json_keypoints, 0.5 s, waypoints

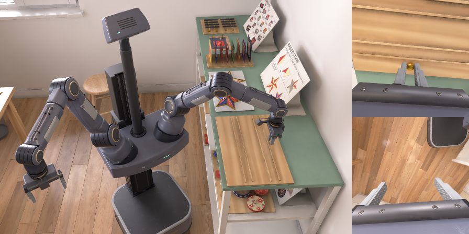R 284 -515 292, 0 0 -100, 0 100 0, 110. L 432 541 103, 0 1 -100, -87 48 0, 17. Base. Camera 1176 -437 1355, -64 36 -68, 52 86 -3
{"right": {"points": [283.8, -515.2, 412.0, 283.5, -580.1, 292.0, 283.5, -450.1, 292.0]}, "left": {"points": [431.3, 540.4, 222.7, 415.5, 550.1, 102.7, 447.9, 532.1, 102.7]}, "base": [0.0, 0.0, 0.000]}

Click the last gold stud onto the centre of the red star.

{"right": {"points": [283.7, -515.4, 411.8, 283.6, -580.2, 291.8, 283.6, -450.2, 291.9]}, "left": {"points": [257.9, 596.3, 221.9, 245.1, 603.9, 101.9, 270.4, 589.9, 101.8]}}
